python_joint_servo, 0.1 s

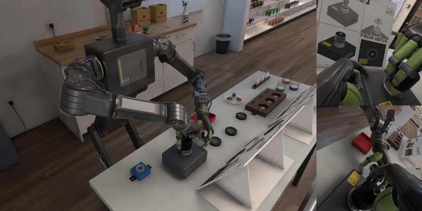R joints 104 30 -117 91 -44 47 119, 456 -43 127, -1 0 -100, -15 99 0, 65, tips 15 7 124, 24 87 125, 6 87 125, -10 40 66, -21 39 60. L joints 25 41 -47 114 43 -32 73, 456 27 76, 0 -85 -53, -100 1 -1, 40, tips 14 -11 119, 15 -88 122, 6 -43 74, -10 -40 66, -21 -39 60. Torso joints 450. Base. Camera 870 -567 734, -61 57 -55, 70 72 -3
right.servo_j([1.809, 0.528, -2.036, 1.592, -0.760, 0.826, 2.079])
right.gripper.move(0.065)
right.move_thumb(0.015, 0.007, 0.124)
right.move_index(0.024, 0.087, 0.125)
right.move_middle(0.006, 0.087, 0.125)
right.move_ring(-0.010, 0.040, 0.066)
right.move_little(-0.021, 0.039, 0.060)
left.servo_j([0.432, 0.723, -0.819, 1.988, 0.744, -0.565, 1.272])
left.gripper.move(0.040)
left.move_thumb(0.014, -0.011, 0.119)
left.move_index(0.015, -0.088, 0.122)
left.move_middle(0.006, -0.043, 0.074)
left.move_ring(-0.010, -0.040, 0.066)
left.move_little(-0.021, -0.039, 0.060)
torso.move(0.450)
base.move(0.000, 0.000, 0.000)

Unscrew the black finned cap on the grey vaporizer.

right.servo_j([1.807, 0.529, -2.034, 1.594, -0.762, 0.826, 2.072])
right.move_thumb(0.015, 0.006, 0.124)
left.servo_j([0.431, 0.720, -0.823, 1.981, 0.742, -0.568, 1.270])
left.move_thumb(0.011, -0.011, 0.119)
left.move_index(0.014, -0.089, 0.122)
left.move_ring(-0.010, -0.040, 0.067)
